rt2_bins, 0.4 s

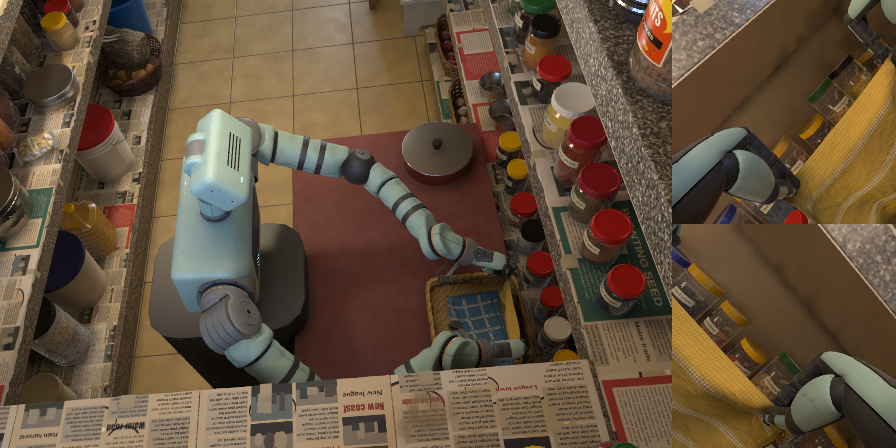R 685 -296 951, 49 0 -87, 87 0 49, 0, tips 13 28 105, 15 40 104, 4 38 105. L 687 -98 951, 47 -13 -87, -84 23 -49, 0, tips 8 -36 104, 15 -35 103, 1 -44 107. Base. Camera 380 -713 2270, -6 52 -85, 99 -5 -11

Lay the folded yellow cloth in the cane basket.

0 97 128 87 128 145 128 255 128 128 128 128 128 128 128 128 128 97 128 88 133 144 128 255 128 128 128 128 128 128 128 128 128 128 128 128
